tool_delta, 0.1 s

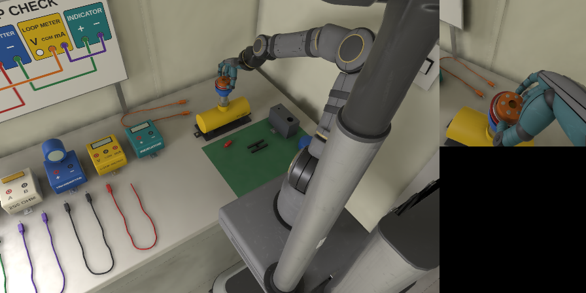R 14 686 848, -35 92 -20, -41 4 91, 34, tips 13 7 93, 13 71 92, 5 38 54. Base. Camera 882, 0 77 64, 100 0 0

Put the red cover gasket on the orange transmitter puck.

R500500500500500500502t500498502i500501502m500500500 B500500500
